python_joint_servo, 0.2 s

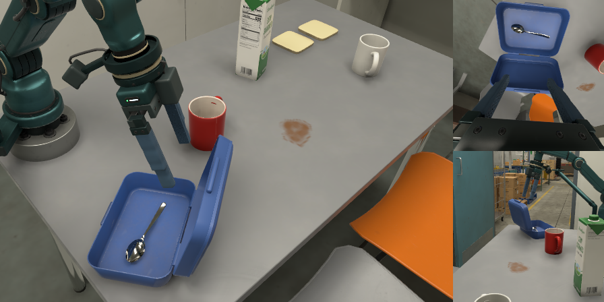R joints 36 39 38 7 89 -27, 321 -242 205, 28 -4 -96, 14 99 0, 80. Camera 384 -654 610, 2 73 -69, 100 3 5
arm.servo_j([0.621, 0.678, 0.666, 0.130, 1.545, -0.467])
arm.gripper.move(0.080)

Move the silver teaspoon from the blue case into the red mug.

arm.servo_j([0.614, 0.630, 0.783, 0.108, 1.509, -0.587])
arm.gripper.move(0.040)
